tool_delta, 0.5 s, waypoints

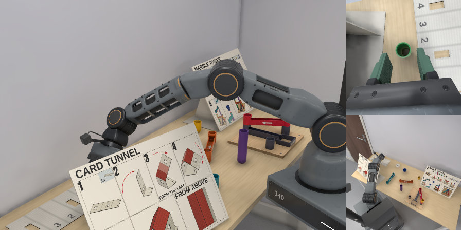R -219 649 1086, -35 76 -55, -84 0 55, 50. Base. Camera 765, 0 38 93, 100 0 0

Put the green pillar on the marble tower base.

R493499553501500499500
